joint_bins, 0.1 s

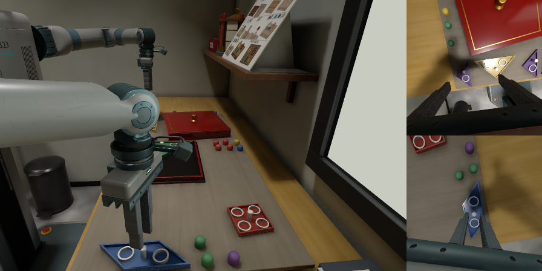R joints 92 70 -101 108 -92 81 -122, 530 -450 880, 0 0 -100, -34 -94 0, 28. L joints 97 73 -93 123 -86 93 -129, 469 400 970, 0 0 -100, 0 -100 0, 128. Torso joints 679. Base. Camera 598 -800 1247, 12 91 -40, 99 -12 4

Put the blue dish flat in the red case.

127 128 128 128 127 127 128 57 128 128 128 128 128 128 128 255 128 128 128 128
